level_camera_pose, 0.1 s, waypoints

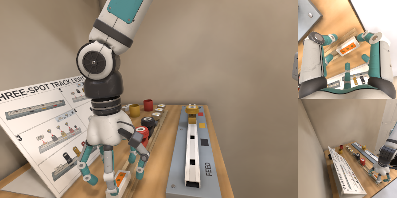R -95 252 330, 0 100 1, -97 0 25, 90, tips 0 -53 147, 50 -17 146, 31 42 146, -31 43 147, -50 -16 146. Base. Camera 318, -2 25 97, 100 8 0
R476563332500600501403500525090t500500500i500500500m500500500r500500500l500500500 B500500500

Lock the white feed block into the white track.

R476563332500600501403500525088t500502500m499499500r501498500l502500500
